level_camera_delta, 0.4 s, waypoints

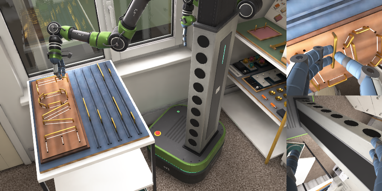R 265 844 1434, 34 71 -61, 72 -62 -32, 126, tips 0 -75 146, 12 74 147, -12 74 147. L -488 868 1156, 0 98 -20, -5 -20 -98, 1, tips 0 9 144, 12 -9 146, -12 -9 146. Base. Camera 1754, -3 67 75, 100 5 0

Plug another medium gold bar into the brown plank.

R499500500500499500500 L452498447499453500499t500491496i500508497m500508497 B500500500
